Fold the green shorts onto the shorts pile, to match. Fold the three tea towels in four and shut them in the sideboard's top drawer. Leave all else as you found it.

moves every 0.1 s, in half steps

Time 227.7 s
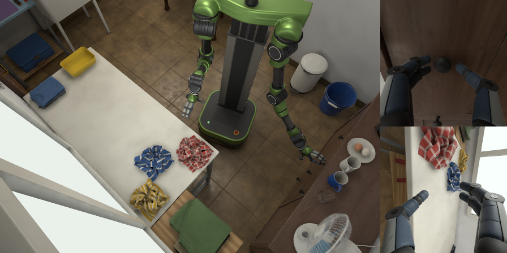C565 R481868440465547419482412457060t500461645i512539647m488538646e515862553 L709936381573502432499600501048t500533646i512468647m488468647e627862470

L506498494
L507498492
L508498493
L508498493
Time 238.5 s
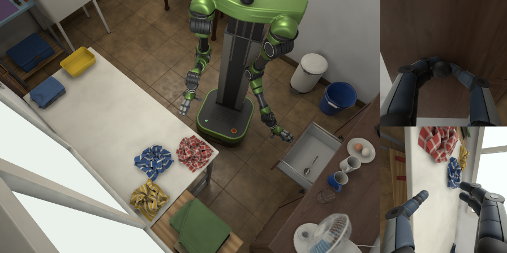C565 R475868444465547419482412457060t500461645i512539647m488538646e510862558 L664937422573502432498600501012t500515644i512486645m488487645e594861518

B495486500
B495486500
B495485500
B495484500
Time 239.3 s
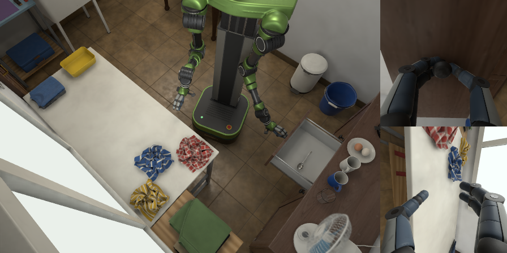C565 R465868454465547419482412457060t500461645i512539647m488538646e499863567 L655936430573502432498600501012t500516645i512486646m488487645e584861526

L491498511 B502506499
hold
hold
Li500517492m500517492
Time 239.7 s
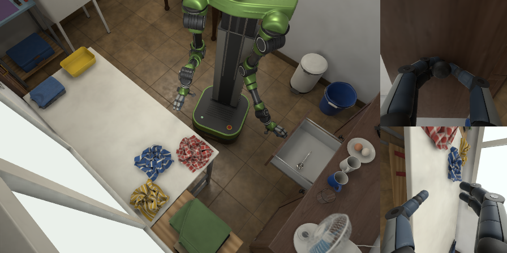C565 R467868452465547419482412457060t500461645i512539647m488538646e501862566 L655937430573502432498600502011t500514644i512485645m488486645e584861526

hold
hold
hold
hold
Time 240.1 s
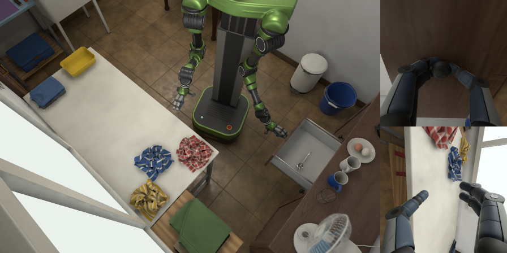C565 R466868453465547419481412457060t500461645i512539647m488538646e501862567 L655937430573502432498600501011t500515644i512486645m488487645e585861525

hold
hold
L499498502500500500500
hold
hold
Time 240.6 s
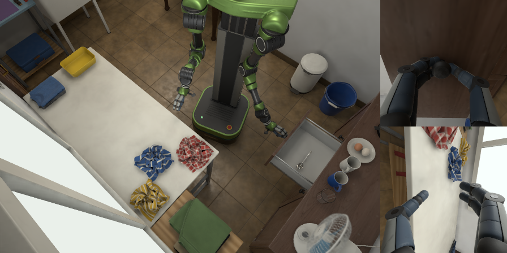C565 R466868453465547419481412457060t500461645i512539647m488538646e501862566 L655937430573503432498600502011t500515644i512486645m488487645e585861525

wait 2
Lt500488495i500509497m500509497
Lt500501500i500501500m500501500
Lt500502500i500499500m500499500
Lt500502500i500497500m500497500
Lt500503500i500496500m500496500
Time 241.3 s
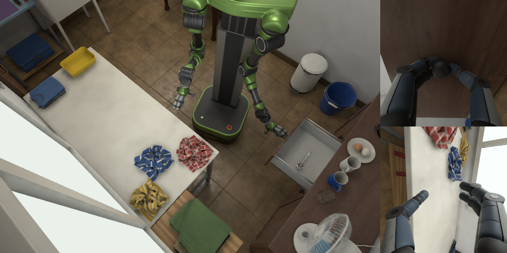C565 R466868453465547419481412457060t500461645i512539647m488538646e501862566 L655937430573503432498600502016t500517644i512484645m488485645e585861525

Lt500508501i500491501m500490501
Lt500518501i500481501m500480501
Li500479501m500479501
Lt500509500i500483500m500481500
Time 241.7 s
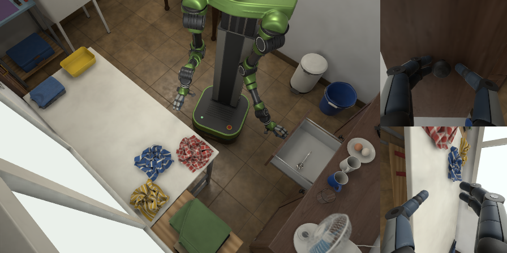C565 R466868453465547419481412457060t500461645i512539647m488538646e501862566 L654937430573502432498600502049t500533645i512467646m488467646e585861526

Li500488500m500487500
hold
Li500497501m500496501
Li500499501m500499501
Li500501501m500501501
Li500503501m500502501
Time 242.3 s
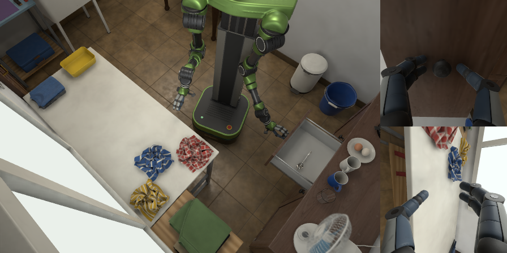C565 R466868453465547419481412457060t500461645i512539647m488538646e501862566 L654936430573502432498600501057t500534645i512460647m488460646e585861526

Li500504501m500504501
Li500505500m500505500
Li500505500m500505500
Li500505500m500506500 B499498500
Li500505500m500506500 B496490500
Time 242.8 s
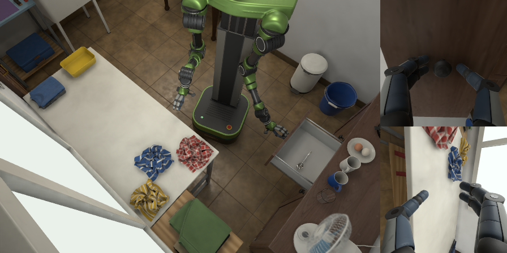C565 R465868453465547419481412457060t500461645i512539647m488538646e500862567 L654937430573502432498600501052t500534645i512465647m488465647e584861526

B491476500
Lm500502500 B487465500
Li500500499m500499500 B486463500
Lm500499500 B489471500
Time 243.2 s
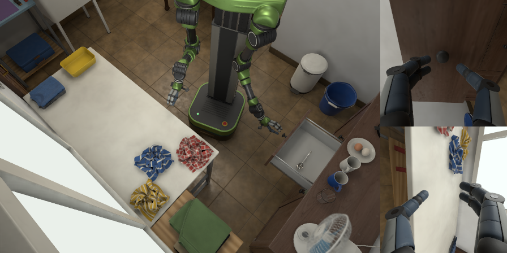C565 R454868465465547419481412457060t500461645i512539647m488538646e491862576 L643936441573502432499600501049t500534645i512468646m488468647e575861535

Li500499500 B495486500
hold
hold
hold
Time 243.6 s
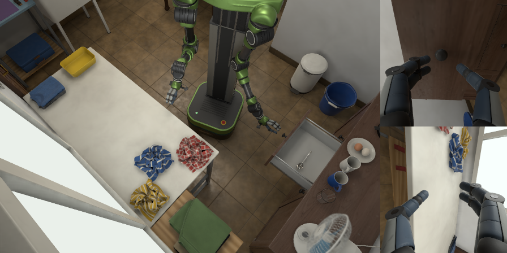C565 R454868464465547419482412457060t500461645i512539647m488538646e488863579 L643937441573503432498600502050t500534645i512467647m488467647e572861537

hold
hold
hold
hold
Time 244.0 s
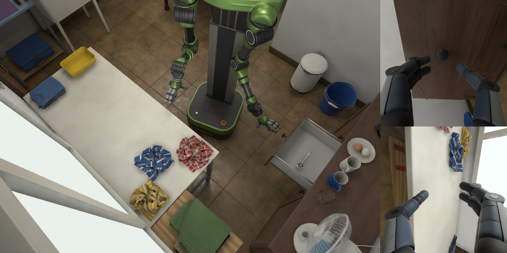C565 R453868465465547419481412457060t500461645i512539647m488538646e488862578 L642936442573502432498600501050t500534645i512467647m488467647e572861537

hold
hold
hold
hold
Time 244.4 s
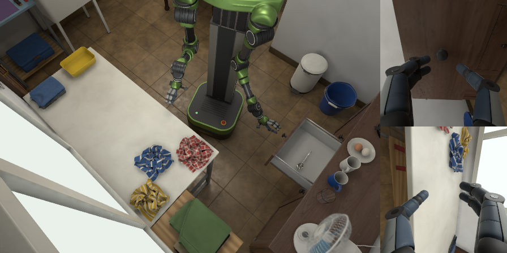C565 R453868465465547419481412457060t500461645i512539647m488538646e488862579 L642937442573502432498600502050t500534645i512467647m488467647e572861538

hold
R500494500 L500494500
R500486500e500488500 L500486500e500488500
R502476501e500474500 L500476500e500476500
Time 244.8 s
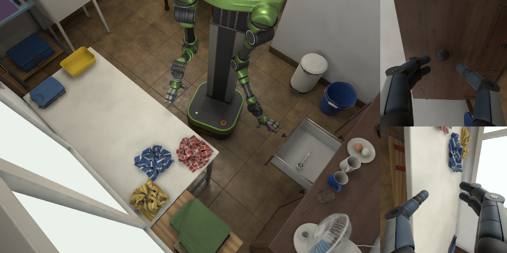C565 R453867465465547419481412457060t500461645i512539647m488538646e488862578 L642935442573502432498600501050t500534645i512467647m488467647e572861538

R501464503e501460503 L502464501e501462498
R501454503e501452503 L502454501e501454498
R499444502e499448497 L501444503e499448502
R500434500e499448495 L499434502e496444507
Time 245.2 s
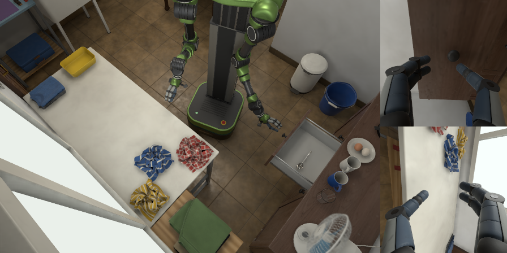C565 R453859465465547419481412457060t500461645i512539647m488538646e488855578 L642927442573502432498600501050t500534645i512467647m488467647e572854538

R500434500e499448495 L499434502e496444507
R502440501e499446497 L500440500e498444503
R501446503e500446500 L500444500e500446500
R501446503e500446500 L502446501e500446500
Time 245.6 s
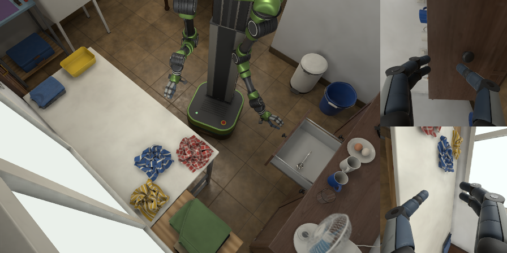C565 R453849465465547419481412457060t500461645i512539647m488538646e488846578 L642917442573502432498600502050t500534645i512467647m488467647e572844539

R500448500e500446500 L502448501e501448498
R500446500e500446500 L502446501e500446500
R500444500e500446500 L500444500e500446500
R499446502e500446500 L500446500e500446500
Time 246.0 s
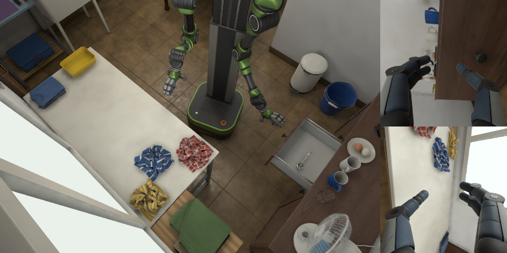C565 R453839465465547419481412457060t500461645i512539647m488538646e488837578 L642908442573502432498600502050t500534645i512467647m488467647e572835539

R501448503e502446501 L499448502e500446500
R501446503e500446500 L499446502e500446500
R502446501e500446500 L500446500e500446500
R500444500e500446500 L500446500e500446500
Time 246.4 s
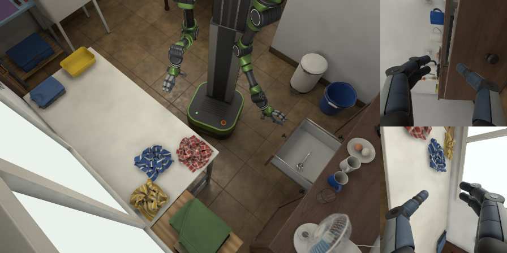C565 R453831465465547419481412457060t500461645i512539647m488538646e488828578 L642899442573502432498600502050t500534645i512467647m488467647e572826539

R500444500e500446500 L502444501e500446500
R500446500e500446500 L502446501e500446500
R502448501e500446500 L501446503e500446500
R501448503e501446503 L499448502e500446500
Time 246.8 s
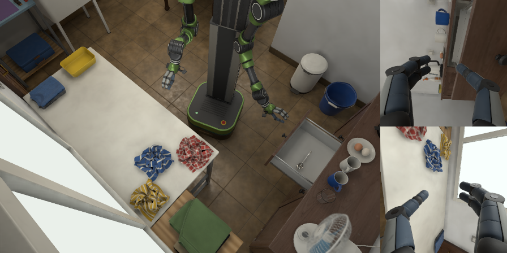C565 R453822465465547419481412457060t500461645i512539647m488538646e488819577 L642890442573502432498600502050t500534645i512467647m488467647e572817539

R501446503e500446500 L500446500e500446500
R499446502e500446500 L500448500e501446498
R500444500e500446500 L502446501e500446500
R500446500e500446500 L502446501e500446500
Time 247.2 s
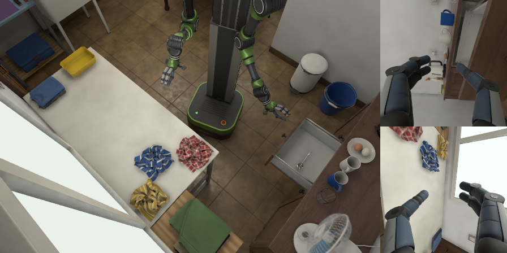C565 R453813465465547419481412457060t500461645i512539647m488538646e488810578 L642881442573502432498600502050t500534645i512467647m488467647e572808538

R502446501e500446500 L502444501e500446500
R501448503e501446503 L499446502e500446500
R501454503e501446505 L499452502e502448497
R499462502e501448505 L499462502e504452493
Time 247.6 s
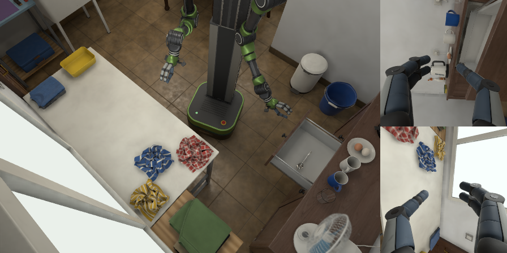C565 R453804465465547419481412457060t500461645i512539647m488538646e488801578 L642873442573502432498600502050t500534645i512467647m488467647e572799538

R500474500e501462505 L500474500e504466493
R500484500 L502486501
hold
hold
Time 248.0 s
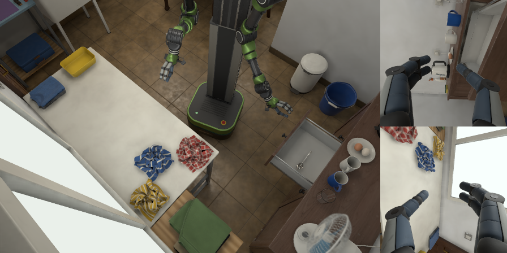C565 R453802465465547419481412457060t500461645i512539647m488538646e488796579 L642871442573502432498600502050t500534645i512467647m488467647e572795537

hold
hold
L499494495503500502500t500501500i500499500m500499500
L495490488508502507500t500503500i500497500m500497500
L492484477512504511500
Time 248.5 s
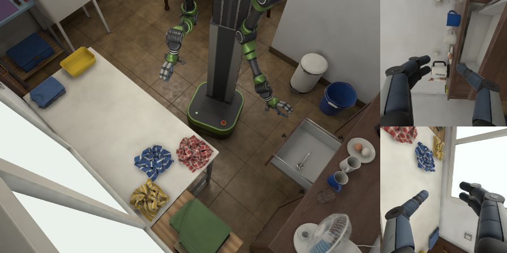C565 R453802465465547419481412457060t500461645i512539647m488538646e488796578 L642870441573504432497600503052t500535645i512466647m488466647e572795538

L490482469516506516500t500504500i500496500m500496500
L487478458520506521500t500504500m500496500
L484476452523508525500t500504500i500496500m500496500
L484476444525510526500t500504500i500496500m500496500
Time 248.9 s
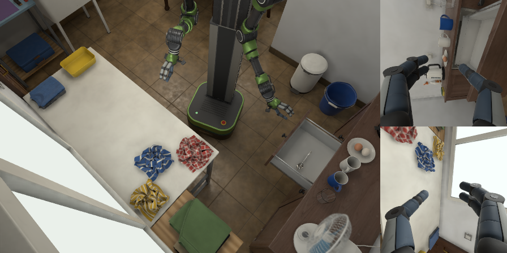C565 R453802465465547419481412457060t500461645i512539647m488538646e488796578 L640867435570519431487598514060t500539645i512462647m488462647e573795538

L484476440526510527500t500504500i500496500m500496500
L485474438526510527500t500504500i500496500m500495500
L484474435525512524500t500504500i500496500
L485474434526514522500t500504500i500495500m500495500
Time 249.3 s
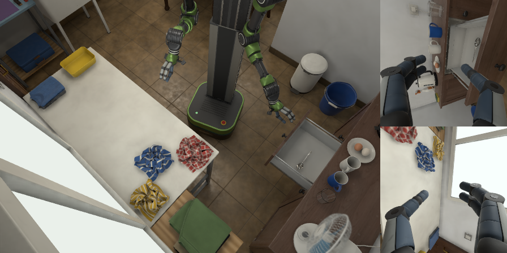C565 R453802465465547419481412457060t500461645i512539647m488538646e488796578 L637864425562539432474592529069t500544645i512458647m488457647e576797533

L487474430526518519500
L488474429526520519500t500504500i500496500m500496500
L490476425525520517500t500504500i500496500m500496500
L492476422525520517500t500505500i500496500m500496500
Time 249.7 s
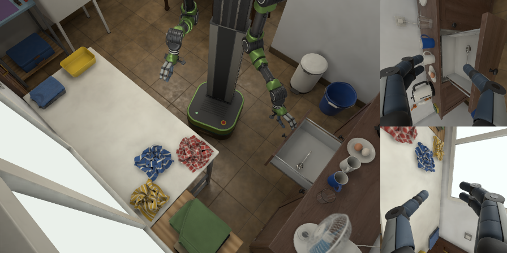C565 R453802465465547419481412457060t500461645i512539647m488538646e488796578 L635860413549556433468583546078t500548645i512453647m488453647e581798521

L491476419525520517500i500496500m500496500
L493476420525518517500t500504500i500496500m500496500
L493478427523516516500t500503500i500496500m500496500
L495482440518514513500
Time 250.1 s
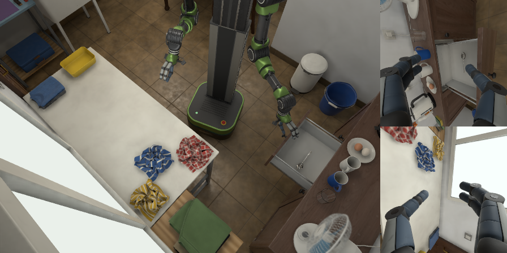C565 R453802465465547419481412457060t500461645i512539647m488538646e488796578 L634857399537569438467572560087t500553645i512448647m488448647e588798504

L496486454513510510500
L499490474508506507500t500501500
L499494490
R500498504
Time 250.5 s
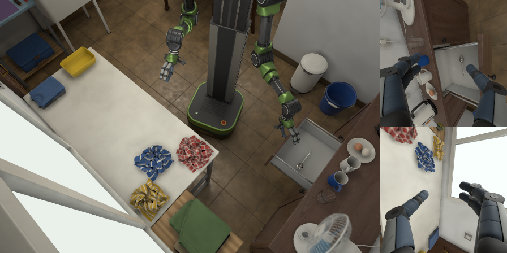C565 R453802465465547419481412457060t500461645i512539647m488538646e488796578 L633855393531574440466567566090t500554645i512447647m488447647e591797495

hold
hold
hold
R503506499500498500500 L487502499500504500500
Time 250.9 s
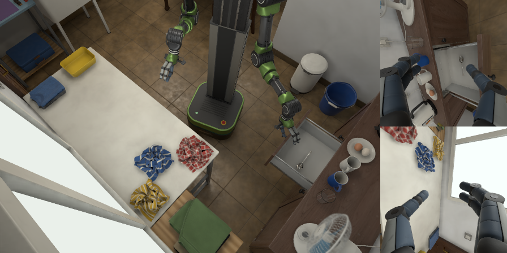C565 R453802465465547419481412457060t500461645i512539647m488538646e488796579 L633855393530574440466567566090t500554645i512447647m488447647e591797495

R505516496i500499500 L469506498498508499500t500499500
R508528493503494499500 L445514499498514499500t500495500i500503500m500503500
R512538491503492499500 L424518500498520499500t500498500
R516546488503490499500 L407522502497524501500t500495500i500504500m500504500
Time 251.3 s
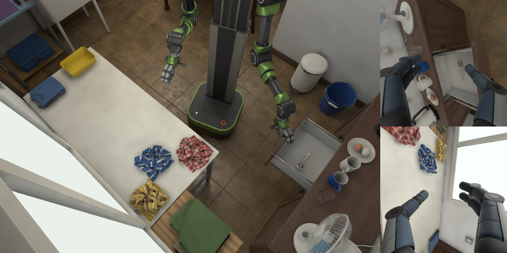C565 R455807463468548418483412455060t500461645i512538647m488538646e488796579 L623858392526574438472567568085t500551645i512449647m488449647e590797497

R519554488503490499500t500501500 L396526505496526500500t500499500i500502500m500502500
R522558490504490500500i500499500m500499500 L389528508496528500500t500496500i500502500m500502500
R522560490504490500500 L388528514496530500500t500499500i500500499m500500499
R523560492504488500500 L389526517496530500500i500501500m500501500
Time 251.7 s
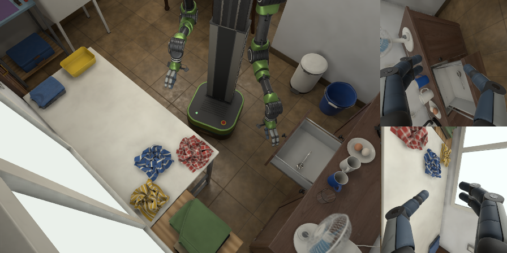C565 R459816460472550418486413452058t500462645i512537647m488538646e487796580 L605863393515572433484569570080t500548645i512451646m488451646e586798502

R525562493503488499500 L389528524496530500500t500499500i500502500m500502500
R525562496504488498500i500499500m500499500 L390528527495530501500
R525564496504488498500 L392528532496532502500t500498500i500503500m500503500
R526564499503488499500t500504500i500497500m500497500 L393526538496532502500t500496500i500503500m500503500
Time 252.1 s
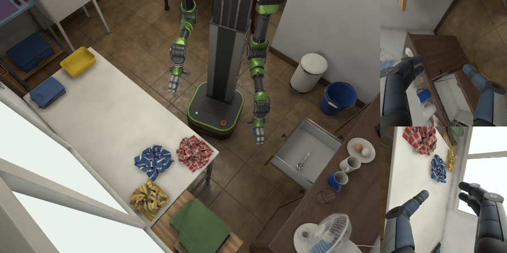C565 R463827459479552417488414450058t500462645i512537647m488537647e487796581 L586868397503571429496571570077t500547645i512453646m488453646e584799508

R527566502504488500500t500501500i500499500m500499500 L394526543497532501500t500498500i500503500m500503500
R528566504504488500500t500504500i500497500m500497500 L396526549496532500500t500495500i500504500m500504500
R528566504505488499500t500499500i500499500m500499500 L400524553495532501500t500498500i500503500m500503500
R528568507504488498500 L403524557496532502500t500496500i500503500m500503500
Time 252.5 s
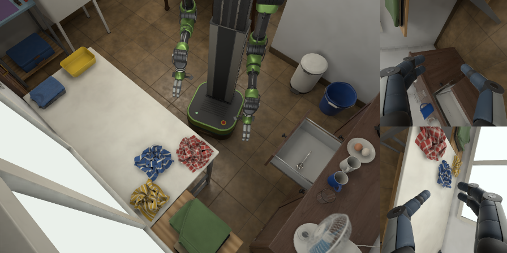C565 R468839459484554417492416447053t500464646i512535647m488535647e486796582 L568872405490569428509572568069t500543645i512457646m488457646e584799514

R529568510504488498500t500499500 L406524564496532502500t500499500
R529570514503488499500 L407524569496534502500t500496500i500503500m500503500
R529570517504488500500 L413522572495534501500t500499500
R530572520504490500500 L417522577496534502500t500496500i500503500m500503500
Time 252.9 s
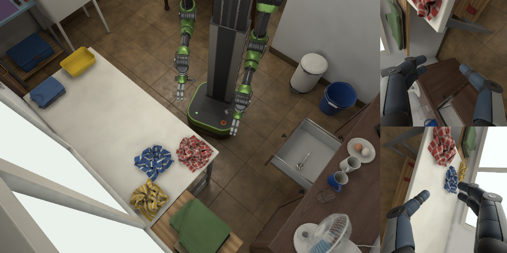C565 R472851461490556417495417445054t500464645i512535647m488535647e486795583 L552876416476567430521574564064t500540645i512460646m488459647e586798521

R531572522505488499500t500501500i500499500m500499500 L419522580496534502500t500499500m500503500
R529572526505488499500 L425520586496536502500t500496500i500503500
R530572529505488499500 L429520591496536502500t500499500i500503500m500503500
R530574531504488498500 L435520594496536502500t500496500i500503500m500503500
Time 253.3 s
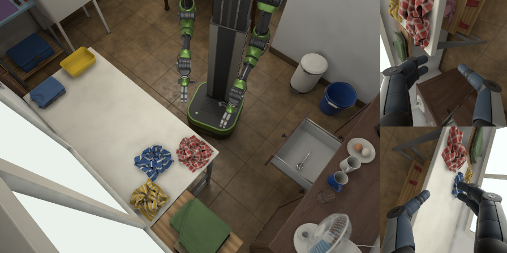C565 R477863465496558419498418442053t500464646i512534647m488534647e485795584 L539880430462565435532576557058t500538645i512462647m488462647e591798527

R531574534504488498500t500501500i500499500 L440520597496536502500t500498500i500503500m500503500
R531574539504488500500m500499500 L445518600495538504500t500495500i500503500m500503500
R529572542504488500500 L452518604495538504500t500499500i500503500m500503500
R526570543504488500500t500501500 L460516602496536502500t500496500i500503500m500503500
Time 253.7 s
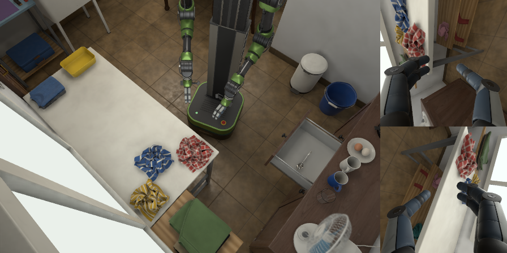C565 R483876471502560420502420440052t500465646i512534647m488534647e484795585 L529883447448563442542578547052t500534645i512465647m488466647e597796531

R523564541504490498500 L468512592496532502500t500499500i500502500m500502500
R520552534504492498500 L477510577498528503500t500501500
R516538528503494499500 L485508558498522503500t500501500
R511522518 L491504536
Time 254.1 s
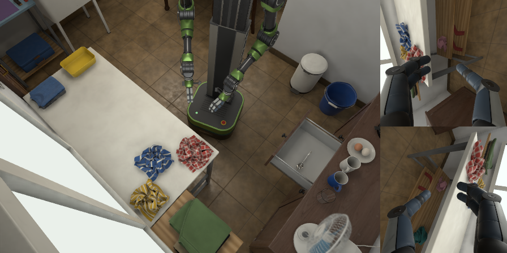C565 R486884477506561421504421439051t500466646i512534647m488534647e483795586 L525885459439561450548579539050t500534645i512467647m488467647e604795533

hold
R500504504
hold
L502500501
hold
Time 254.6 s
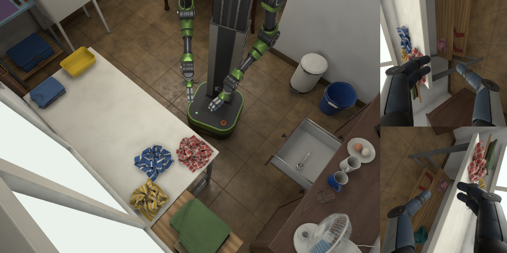C565 R486885478506561421504421439051t500466646i512534647m488534647e483794586 L525885460438561451548579538050t500534645i512467647m488467647e605794533

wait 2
R501498498
L501500498
hold
R500500500
L502500501
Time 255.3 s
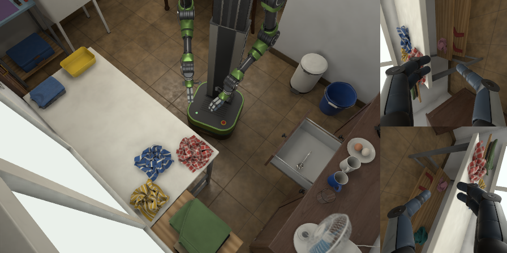C565 R486885477506561421504421439051t500466646i512534647m488534647e483795586 L525885460438561451548579538050t500534645i512467647m488467647e605794534

hold
hold
B501502499
B506508495
L500500500 B512517488
